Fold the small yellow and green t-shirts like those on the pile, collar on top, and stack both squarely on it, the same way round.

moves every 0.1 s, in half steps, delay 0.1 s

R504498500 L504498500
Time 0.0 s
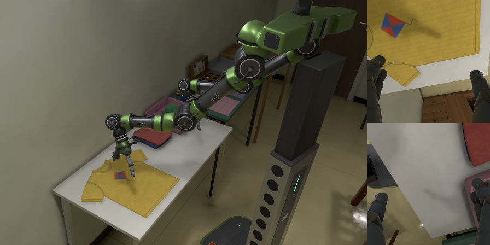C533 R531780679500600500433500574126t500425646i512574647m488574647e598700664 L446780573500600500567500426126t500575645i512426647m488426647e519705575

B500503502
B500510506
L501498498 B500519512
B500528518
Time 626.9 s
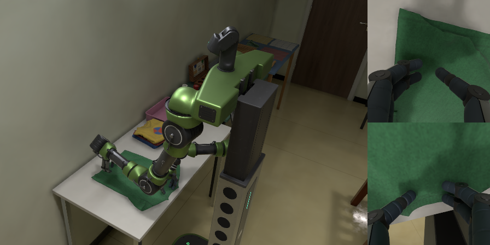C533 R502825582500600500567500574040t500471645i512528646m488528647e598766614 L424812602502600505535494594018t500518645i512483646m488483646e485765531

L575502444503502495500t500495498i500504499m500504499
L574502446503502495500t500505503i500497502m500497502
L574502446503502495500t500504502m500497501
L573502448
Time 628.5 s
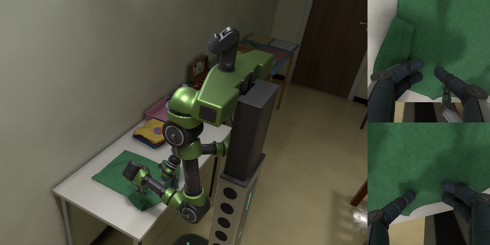C533 R502825582500600500567500574040t500471645i512528646m488528647e598766614 L473817569511599513538484591015t500517645i512484647m488484646e532768498

L513538491
L506524496
Rt500500501
L501504498
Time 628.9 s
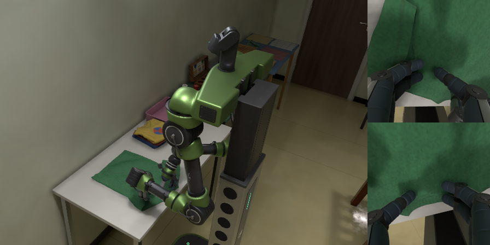C533 R502825582500600500567500574040t500471645i512528647m488528647e598766614 L477824567511598513538483591015t500517645i512484647m488484646e535767496

L501500498
hold
hold
L499500497497500501500
L495500496494500504500
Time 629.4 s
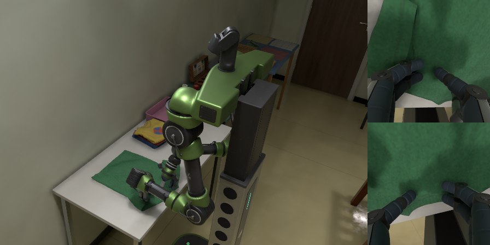C533 R502825582500600500567500574039t500471646i512528647m488528647e598766614 L477824567511598513538483591015t500517645i512484647m488484646e535767496

L493500492493500506500
Rt500499500 L490500489489500508500
Rt500499499 L485502484487500509500
L484502482487500509500
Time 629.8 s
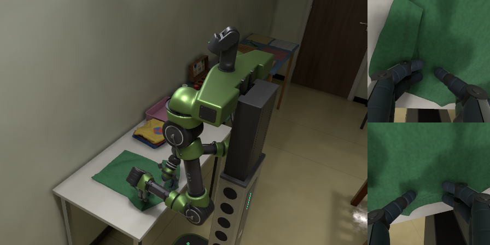C533 R502825582500600500567500574039t500471646i512528647m488528647e598766614 L475824565508599509539489592015t500517645i512484647m488484646e535767496

L482502481489500508500
Ri500501500 L482500481490500507500
L481500480
L481500480496500503500
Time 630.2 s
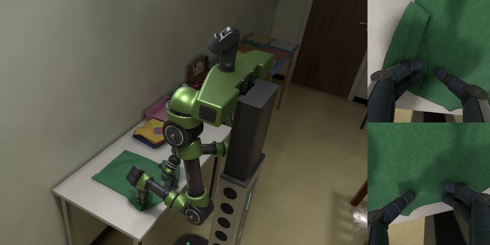C533 R502825582500600500567500574040t500470645i512528646m488528647e598766614 L472825562504600502539497592015t500517645i512484647m488484646e535767496

Rt500500501 L481500478496500503500
L481500478
L481500480
L481500480497498501500
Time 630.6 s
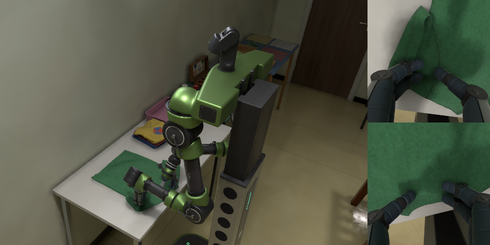C533 R502825582500600500567500574040t500471645i512528646m488528647e598766614 L469825559502600501539499592015t500517645i512484647m488484646e535767498

L481500480
L481500480497498501500
L482500481
L485500484
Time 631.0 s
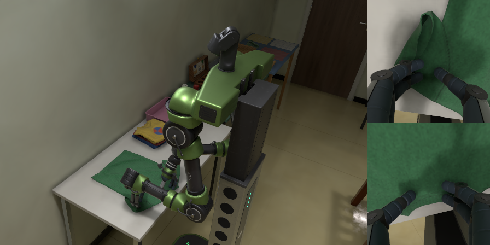C533 R502825582500600500567500574040t500471646i512528646m488528647e598766614 L466825555502600499538500592015t500517646i512484647m488484646e535768500

L489500486
L492500489
Ri500500501
hold
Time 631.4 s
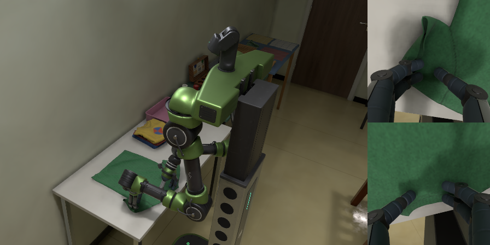C533 R502825582500600500567500574040t500471646i512528646m488528647e598766614 L464825553502600499538500592015t500517646i512484647m488484646e534768501

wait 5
Rt500501500 L500500500
Ri500501500
hold
hold
L499500497
L496500494498498499500
L492500489
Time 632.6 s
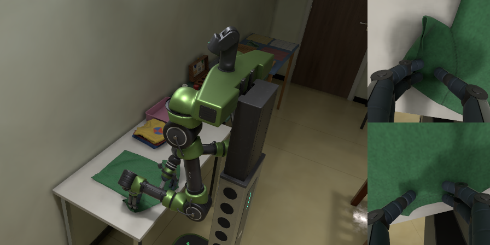C533 R502825582500600500567500574039t500471646i512528647m488528647e598766614 L463825553502600499538500592015t500517646i512484647m488484646e534768502

L490498484498498499500
L489498482498498499500
Rt500500499 L488500479496498498500
L487500476
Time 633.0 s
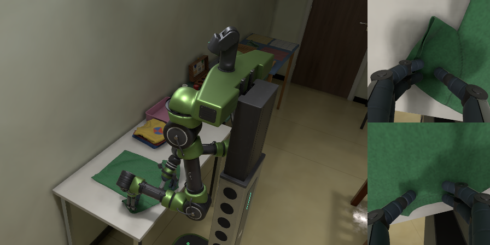C533 R502825582500600500567500574039t500471646i512528647m488528647e598766614 L462825550503600498537501593015t500517646i512484646m488484646e534768503

L485500475496498498500
Ri500500501 L485500475
L485500475496498498500
Rt500500501 L486500474
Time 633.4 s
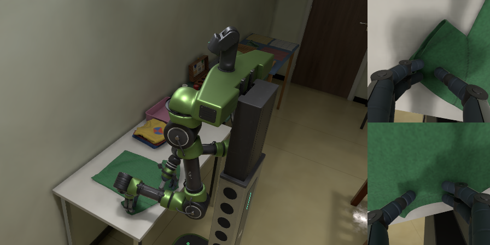C533 R502825582500600500567500574040t500471645i512528646m488528647e598766614 L459825546503600496536502593016t500517646i512484646m488484646e533769505

L486498474496498500500
L486500474
L488500474
Rt500502500i500501500 L488500474498498499500t500497499
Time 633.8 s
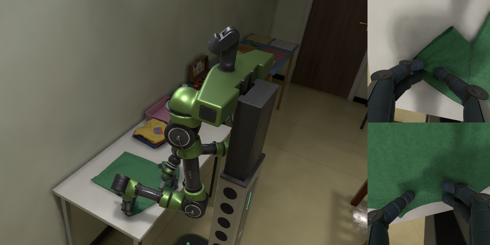C533 R502825582500600500567500574041t500469646i512528647m488528647e598766614 L457825542504600495535504594018t500519646i512485646m488484646e532769506

L489500477
Rt500503500 L491500482
L493500486497500501500t500495498
Rt500504499 Lt500494498
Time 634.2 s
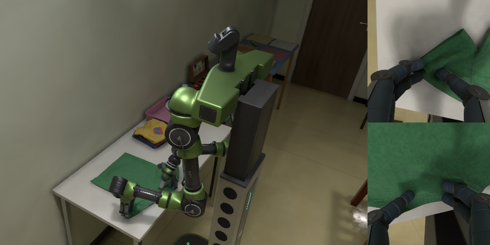C533 R502825582500600500567500574041t500469646i512527646m488528647e598766614 L455825539505600494535504594019t500521646i512484646m488484646e531769508

Rt500505499 Lt500493498
Ri500503501 Lt500494498
Rt500506499 Lt500493497i500503499m500503499
Lt500492497i500504499m500504499
Rt500507499 Lt500492497
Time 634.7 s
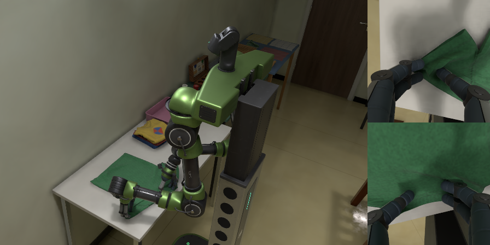C533 R502825582499600500567501574041t500469646i512527647m488528647e598766614 L455825538504600494535505594017t500520646i512486646m488485646e531769508

Rt500505499i500504501 Lt500494498i500503499m500503499
Lt500498500
Rt500501500 Li500501500m500501500
Rt500499500 Lt500501501i500499501m500499501
Rt500498500 Lt500502501
Rt500497501
L502500501t500502501
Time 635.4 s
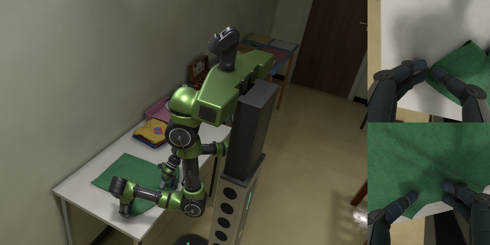C533 R502825582500600500567500574036t500474645i512527647m488528647e598766614 L455825538504600493535505594009t500514644i512488646m488488646e531769508

R502504501t500497501i500504501 L503500504
L505500504i500499500m500499500
Rt500497500i500504500 L506498505
L507498508
L507500508
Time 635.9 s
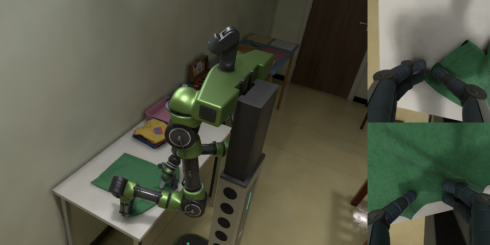C533 R502825582500600500567500574039t500472645i512528647m488528647e598766614 L455825538504600493535505594010t500515645i512487646m488487646e531769508

Rt500498500i500503501 L507500508
L507500508
Ri500502501 L509498509
L509498509
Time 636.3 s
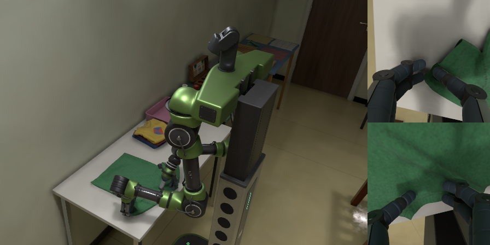C533 R502825582500600500567500574040t500471645i512529646m488528647e598766614 L456825540504600493535505594011t500515645i512487646m488487646e532769507

Rt500499501 L507498508
Ri500501501 L506500507500498500500
L504500506
hold
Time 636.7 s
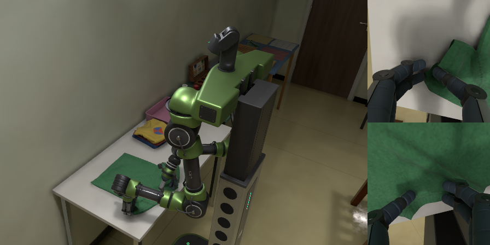C533 R502825582500600500567500574040t500471645i512529646m488528647e598766614 L458825541504600493535505594011t500515645i512487646m488487646e533769506

hold
Ri500501501 L502500501
hold
Ri500500501
hold
Lt500501500
L500498500t500502501i500498501m500498501
L500496500t500505501i500495501m500495501
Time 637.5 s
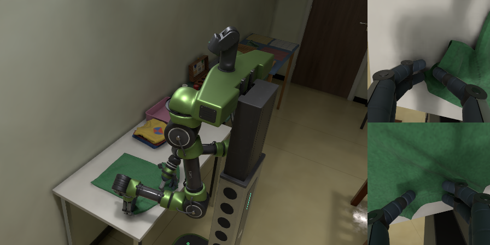C533 R502825582500600500567500574040t500470646i512529647m488528647e598766614 L458825542504600493534505594011t500515645i512487646m488487646e533769506

L501492498t500507500i500492500m500492500
Rt500499500 L503488499t500506500i500493500m500493500
Rt500501500i500499500 L503486499500502500500
Rt500501500 L503484499
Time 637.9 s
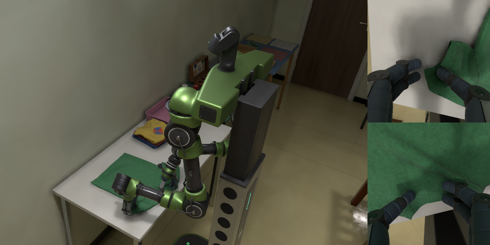C533 R502825582500600500567500574040t500470646i512529647m488528647e598766614 L458824541504600493534505594025t500522645i512480647m488479646e533769506

Rt500501500 L503484499
Rt500500499 L501484498
Rt500499500 L500484500
Rt500499500 L500486500
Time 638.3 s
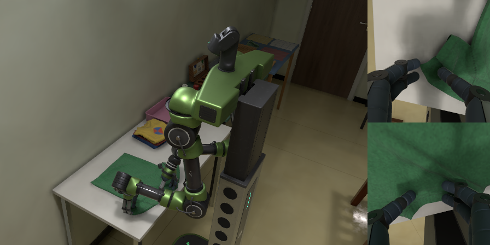C533 R502825582500600500567500574040t500471645i512528647m488528647e598766614 L458821541504600493535505594027t500523646i512479647m488478647e533769506

Rt500500501 L502488501
L503490499
hold
hold
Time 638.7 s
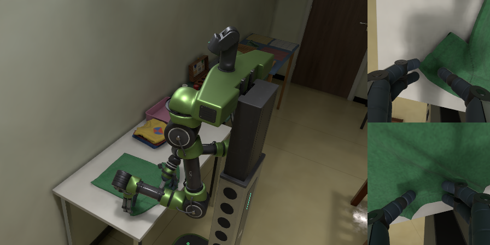C533 R502825582500600500567500574039t500471646i512528647m488528647e598766614 L458819541504600493535505594027t500523646i512479647m488478647e533769506

L500498500
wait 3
R503504499
R502504496i500500499
R503504493500502500500t500500499
R502504490
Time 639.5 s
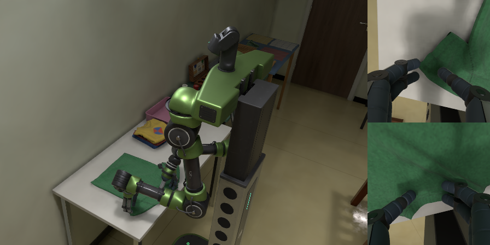C533 R502825582500600500567500574039t500471646i512528647m488528647e598766615 L458819541504600493535505594027t500523646i512479647m488478647e533769506

R504504486501504498500t500499500
R504504486i500501501
R504504486500504500500
R503504488
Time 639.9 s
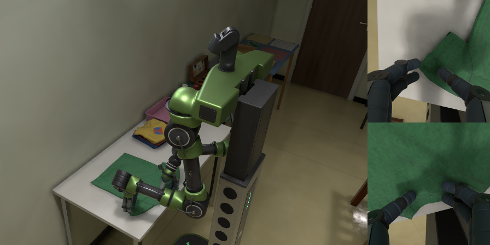C533 R502825580500600500569500573039t500472645i512528646m488528647e597766616 L458819541504600493535505594027t500523646i512479647m488478647e533769506

R503504488t500498501i500500501
hold
hold
hold
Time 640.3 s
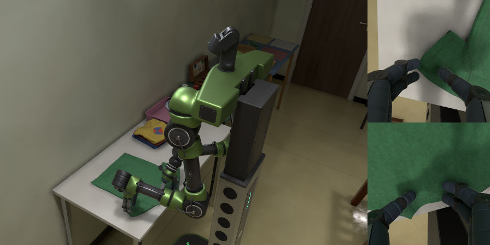C533 R503825578500600500570500572039t500471645i512528647m488528647e597766617 L458819541504600493535505594027t500523646i512479647m488478647e533769506

hold
R503498499
R503488499
R503474499499502497500
R500462500
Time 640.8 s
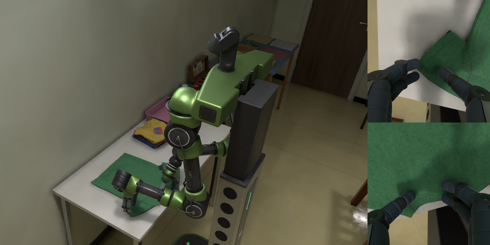C533 R503824578500600500570500572040t500470646i512528647m488528647e597766617 L458819541504600493535505594027t500523646i512479647m488478647e533769506

R500460500t500501500
R497466501
R492474503
R485480504500498500500
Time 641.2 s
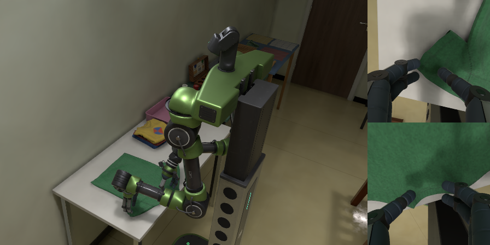C533 R503818578501600500570500571040t500471646i512528647m488528647e597766617 L458819541504600493535505594027t500523646i512479647m488478647e533769506

R487488505
hold
hold
hold
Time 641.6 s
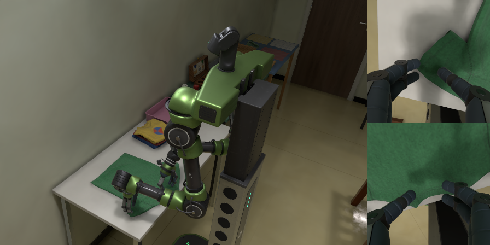C533 R501816579501600500570500572040t500471646i512528647m488528647e595767615 L458819541504600493535505594027t500523646i512479647m488478647e533769506

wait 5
R480486504t500502500i500498500m500499500 L503500499503500499500
R460474510501498503500t500508498i500494499m500495499
R438470515t500504500i500496500m500496500
R425474518t500506499i500495499m500496499 L501498498
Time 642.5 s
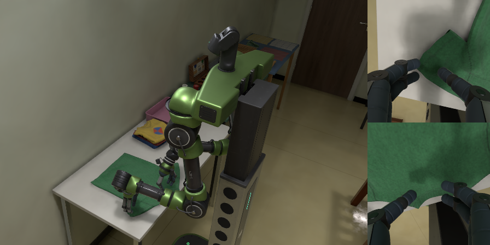C533 R498815579501600500569500572035t500474645i512526647m488526647e593767614 L459819541504600494535504594027t500523646i512479647m488478647e533769506

R417482521500498500500t500512496i500490497m500491497
R413486521500498500500t500499500i500499500m500499500 L503498499
R413488521 L504500497
R413490521
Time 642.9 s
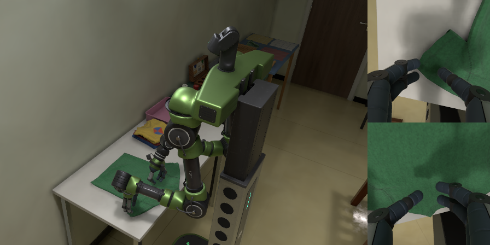C533 R485811583500600500568500573019t500483643i512519645m488519645e580770609 L459819541505600494535504594027t500523646i512479647m488478647e533769506

R413492521m500502501
R411494520499498502500
R412494519 L504500500
R413496517
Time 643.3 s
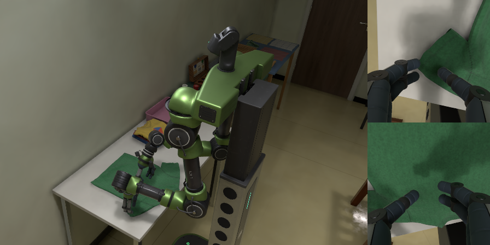C533 R469810586500600500568500573029t500476645i512522647m488523647e566771607 L459819541505600494535504594027t500523646i512479647m488478647e533768506

R413496517502498501500 L505498498
R412498514
R412498514502498501500
R412500514 L505500498
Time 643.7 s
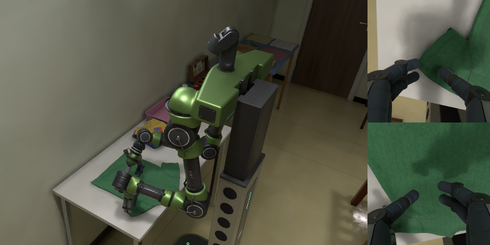C533 R454810589500600500567500574029t500476645i512522647m488523647e551770606 L459819541505600494535504594027t500523646i512479647m488478647e534768506

R413500512500498500500
R411502511503498499500
R412504510503496499500 L504500500500498500500
R411504507503496499500 L505500498
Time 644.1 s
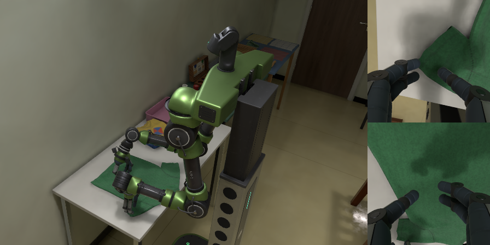C533 R439810591501600501566499575029t500476645i512522647m488523647e536766606 L460819541505600494535504594027t500523646i512479647m488478647e535768506

R412506505503496499500 L505500498
R411508501503496499500 L505500498
R413510497503496499500 L507502499
R415514493504496497500 L507502499499498502500
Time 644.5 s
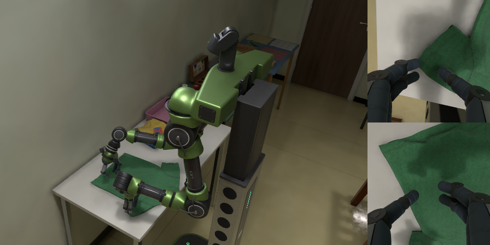C533 R424812592502600502565497576029t500476645i512522647m488523647e520759606 L460819540505600494534504594027t500523646i512479647m488478647e535768506

R427524490505496498500 L507504499
R442532488505496498500 L505504498
R459534488 L505504498500500500500
R474526490503498499500 L505504498
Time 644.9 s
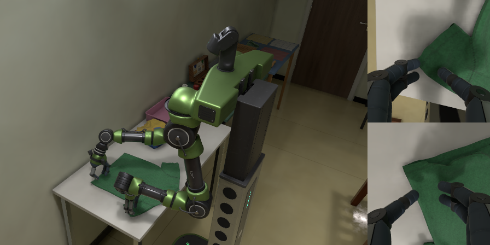C533 R410816591504600505563493578029t500476645i512522647m488523647e505748605 L461820540504600494533504594027t500523646i512479647m488478647e536768506

R487516494 L504502500
hold
hold
hold
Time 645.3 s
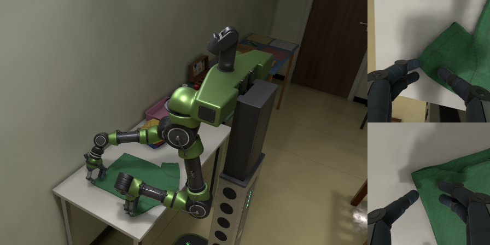C533 R407819589505600506562492578029t500476645i512522647m488523647e499742604 L461821540504600494533504594027t500523646i512479647m488478647e537768506

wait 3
R504498502
R505496503 L504498502
hold
hold
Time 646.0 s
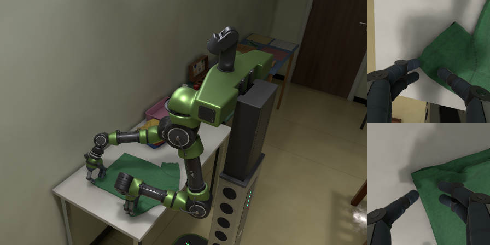C533 R407819589505600506562492578029t500476645i512522647m488523647e499742604 L461821540504600494533504594027t500523646i512479647m488478647e537768506

R502498501
hold
hold
R502504501 L501504498
R502510501 L501508498502500501500
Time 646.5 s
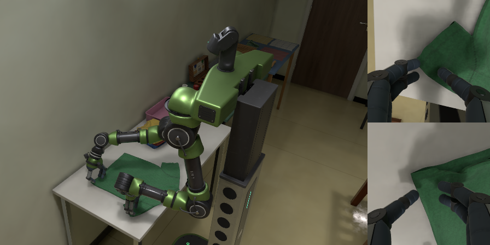C533 R407819589505600506562492578029t500476645i512522647m488523647e499742604 L461820540504600494533504594027t500523646i512479647m488478647e537768505

R503520499 L499516497503498504500
R503526499 L498520495505496504500
R503526499 L498522495
R503520499 L500516496503498504500
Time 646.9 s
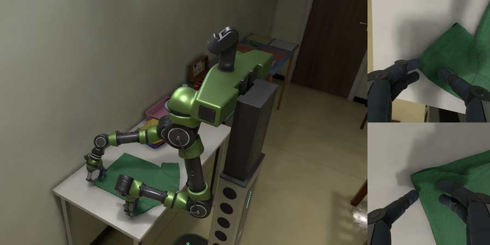C533 R407822589505600506562492578029t500476645i512522647m488523647e498741604 L461823539503600495532503595027t500523646i512479647m488478647e538767506

L501510498
hold
hold
R504500502
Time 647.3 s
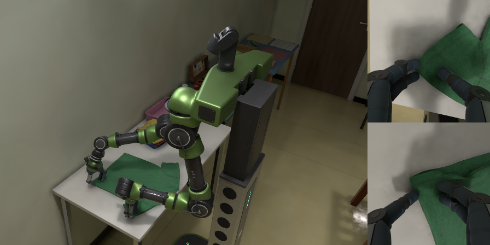C533 R406825589505600506562492578029t500476645i512522647m488523647e496739604 L461825539502600497532502595027t500523646i512479647m488478647e538767506

hold
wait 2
R503500499 L502500501
R503502499 L502502501
R504504500 Lt500501500
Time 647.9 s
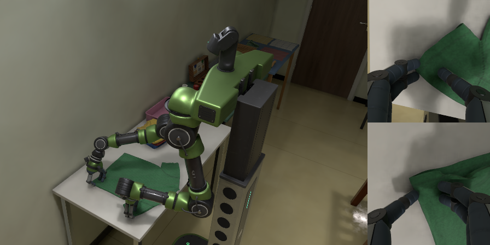C533 R407825589505600506562492578029t500476645i512522647m488523647e496739604 L461825539502600497532502595027t500523646i512479647m488478647e538767506

R504506502
Rt500499501 L502502501
R504504502
hold
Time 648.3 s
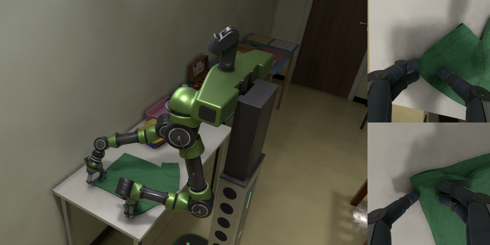C533 R406825589504600506562493578028t500477645i512522647m488523647e496738604 L461825539502600497532502595027t500523645i512478647m488478647e538767506

Rt500498501 L500502500
hold
Rt500497501
hold
Rt500497502
Rt500503501i500495500m500495500 Lt500496500i500505500m500505500
Rt500504500 L502504501
Rt500505500i500495500m500495500 Lt500496500i500505500m500505500
Rt500505500i500495500m500495500 L503502499t500496501i500505500m500505500
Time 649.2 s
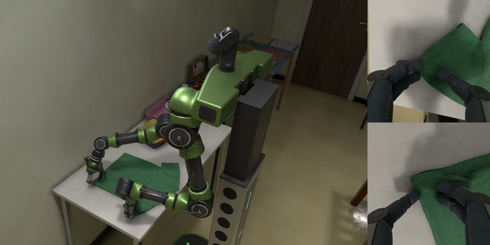C533 R406825589504600506562493578024t500479646i512519647m488520647e496738604 L460826539502600497532502595021t500520645i512482647m488481647e538767506

Rt500505500i500495500m500495500 Li500505500m500505500
Rt500505500i500495500m500495500 Lt500496501i500505500m500505500
Rt500505500i500495500m500494500 Lt500495500i500505500m500505500
Rt500504500i500495500m500494500 Lt500495500i500505500m500505500
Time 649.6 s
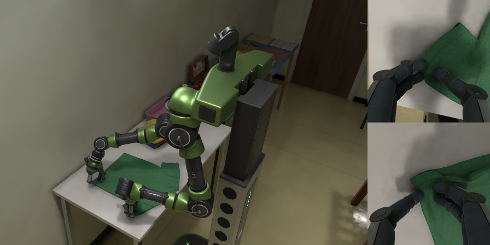C533 R406825589504600506562493578013t500484645i512514647m488515647e496738604 L461825539502600497532502595012t500516646i512487647m488487647e538767506

R506504501t500504501i500494500m500494500 Lt500495500i500505500m500505500
Rt500504501i500494500m500494500 Lt500495500i500505500m500506500
Rt500505500i500494500m500494500 L502504501t500496500i500505500m500506500
Rt500506500i500494500m500494500 Lt500496501i500506500m500506500
